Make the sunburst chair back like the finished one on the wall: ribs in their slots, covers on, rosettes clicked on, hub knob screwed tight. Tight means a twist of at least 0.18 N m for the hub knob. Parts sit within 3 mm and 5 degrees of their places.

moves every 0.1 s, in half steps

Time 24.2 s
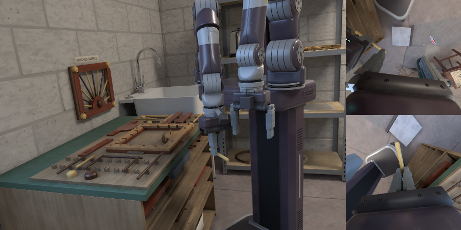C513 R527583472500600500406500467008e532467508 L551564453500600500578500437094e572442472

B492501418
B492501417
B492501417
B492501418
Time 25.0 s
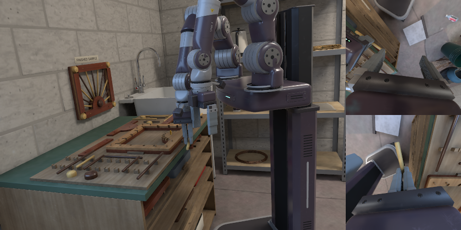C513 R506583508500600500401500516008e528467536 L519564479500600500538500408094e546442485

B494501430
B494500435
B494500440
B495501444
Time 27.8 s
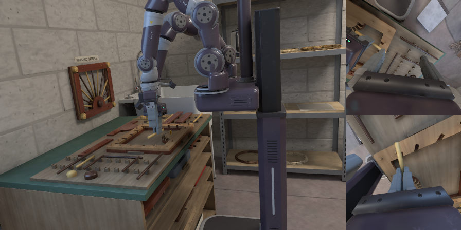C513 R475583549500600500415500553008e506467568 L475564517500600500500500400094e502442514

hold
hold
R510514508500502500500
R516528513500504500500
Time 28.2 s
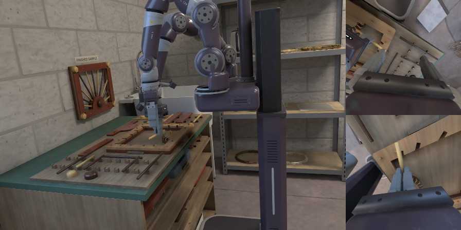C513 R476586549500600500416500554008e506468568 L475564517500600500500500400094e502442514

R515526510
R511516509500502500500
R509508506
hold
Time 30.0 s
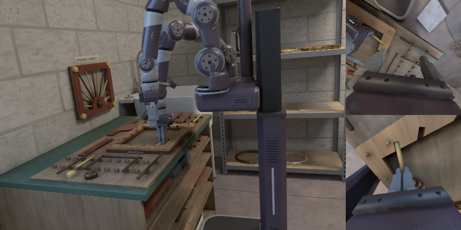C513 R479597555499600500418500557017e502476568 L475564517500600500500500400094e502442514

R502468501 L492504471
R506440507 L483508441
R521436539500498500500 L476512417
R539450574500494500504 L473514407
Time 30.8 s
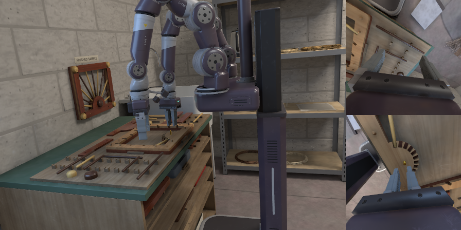C513 R491584582499600499414500551021e509459587 L468568493500600501500501400094e495447501

R560500617500490500500
R559500615502492501500 L502498501
R562500618503492499500e542500588 Le497500501
R562502618501490498500e546502588 Le496500500
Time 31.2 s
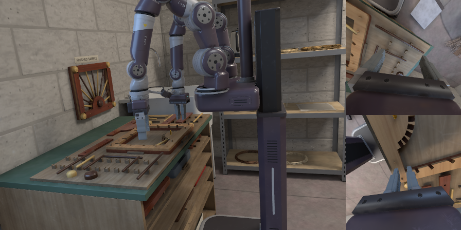C513 R503584607499600499411500545021e518458606 L468568493500600500500500400094e494447501

R564504619501490498500
R563502616503490499500
R563502616503492499500
R561504616503492499500
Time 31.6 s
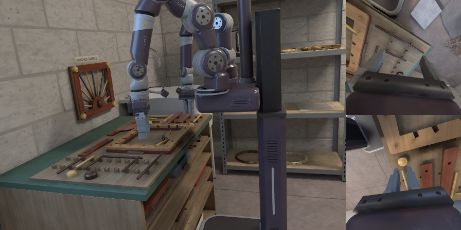C513 R516584633499600498408500538021e529459624 L468568493500600500500500400094e494447501

R556506607503492499500
R551510592503492497500
R535522557
R515530526503498499500
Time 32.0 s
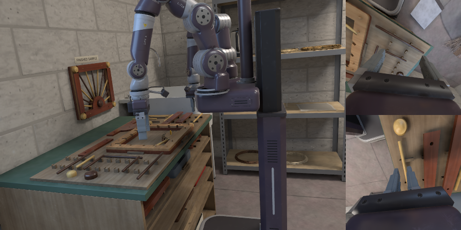C513 R525587651500600498406500534021e536462638 L468568494500600500500500400094e494447501

R505520509
R503506503
hold
hold
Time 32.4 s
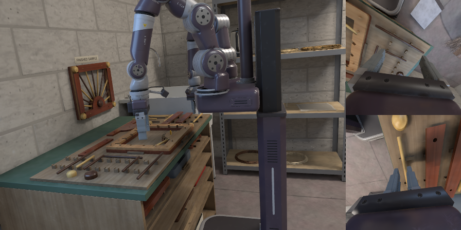C513 R526590653500600499406500533021e535465640 L468568493500600500500500400094e494447501

hold
R500520504504500502500
R499538508
R500542506502500501500
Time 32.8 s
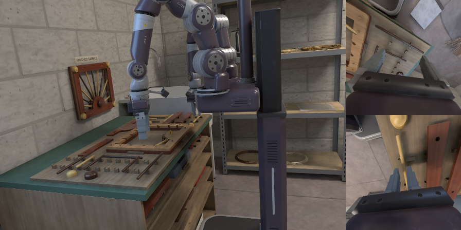C513 R526594654499600500406499533021e534469642 L468568493500600500500500400094e494447501

R501536503
R502522501
R502506501502500501479
hold
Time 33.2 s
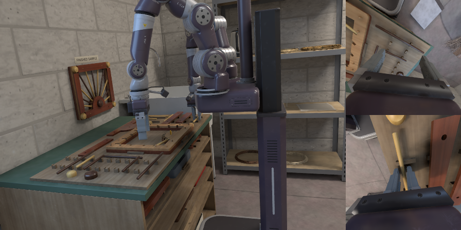C513 R526599654499600501406499533016e532473645 L468568494500600500500500400094e494447501

hold
hold
R500494500
R500470500
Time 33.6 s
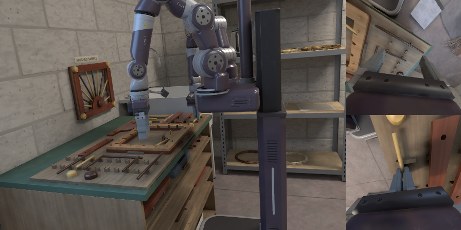C513 R525598654499600501406499533008e532473644 L468568494500600500500500400094e494447501

R496446494500496500500
R472442473500484500500
R444450451500468500500
R423472434499456497500
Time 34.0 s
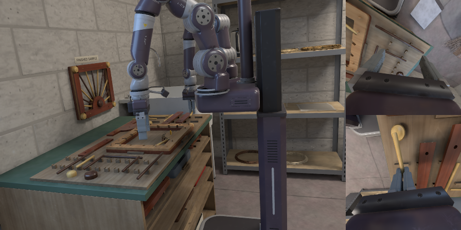C513 R517587647499600502401499517008e531463635 L468568493500600500500500400094e494447501

R411490427498450499500
R408498424497448501500
R411500423497450501500
R409500422497448501500
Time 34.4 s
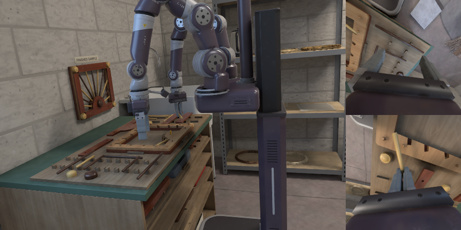C513 R497587631500600502402500478008e519463622 L468568494500600500500500400094e494447501

R408500419497448501500
R408500419497448501500
R409500422497448501500
R414500426497450501500
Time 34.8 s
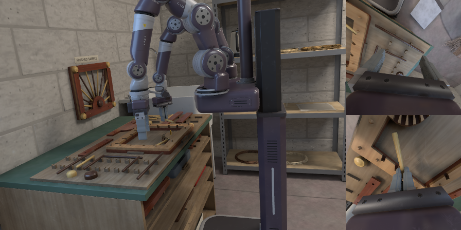C513 R477587613500600502418501442008e508466610 L468568493500600500500500400094e494447501

R417500429497452501500
R428500438497458501500
R438502447498464499500
R453510461498474499500
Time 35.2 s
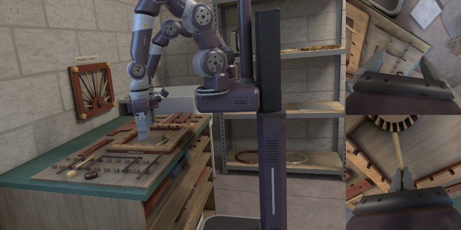C513 R462587601501600501439501421008e501472601 L468568493500600500500500400094e494446501

R469520475499482502500
R486520488499490502500
R497516497
R503508499
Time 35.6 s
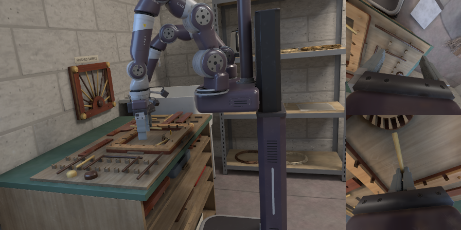C513 R459591598501600501444501417008e497476599 L468568493500600500500500400094e494446501

R502502501
hold
hold
hold
R516506492499500502500
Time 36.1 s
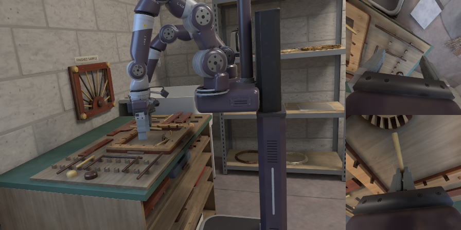C513 R459592598500600501444501417008e497477599 L468568493500600500500500400094e494447501

R528514483
R526518483499500502500
R520520489499500502500
R510520496
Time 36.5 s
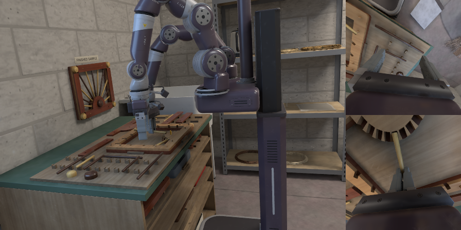C513 R464596595499600500444500417008e498478597 L468568493500600500500500400094e494446501

R504520500
hold
R502502501
R502500501
hold
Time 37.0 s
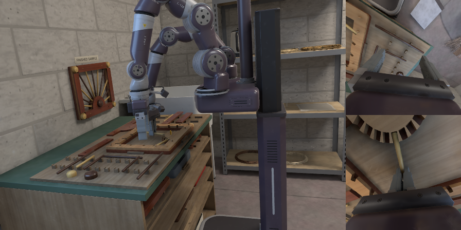C513 R464598594499600500444499417008e497480597 L468568493500600500500500400094e494447501

R502500501500500500510
R502498501500500500509
R502492501
R502466501
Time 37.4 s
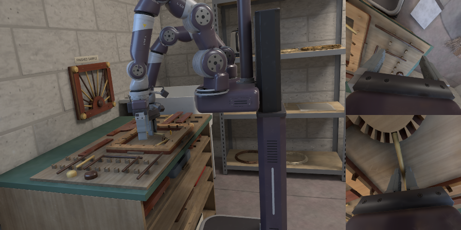C513 R464597594499600500444500417017e497479597 L468568493500600500500500400094e494447501

R503442508499502502500
R509436541499516502500
R517446576500532500504
R521468602501542498500
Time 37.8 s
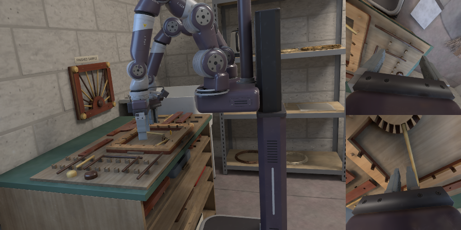C513 R466585606498600500431499428021e503469603 L468568493500600500500500400094e494447501

R523490618501550498500
R526498623501552498500
R527500623501552498500
R527500623503552499500
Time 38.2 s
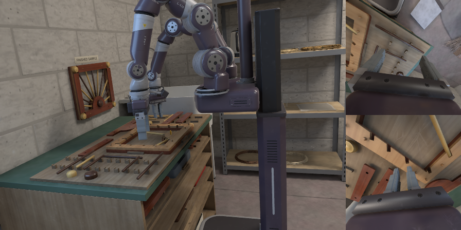C513 R471584633499600499408499460021e506468619 L468568493500600500500500400094e494447501

R527498625502552501500
R527498625502552501500
R527500623503552499500
R527500625503552499500
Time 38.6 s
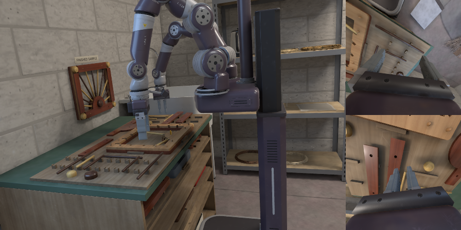C513 R477584660499600499400499499021e511471635 L468568493500600500500500400094e494447501

R525502620503550499500
R523512609501546498500
R519524590501538498500
R512534555502522501500
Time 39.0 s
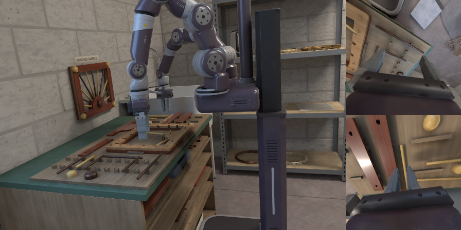C513 R481588682500600499404500530021e514479648 L468568494500600500500500400094e494447501

R505534519504508502500
R503522503
hold
hold
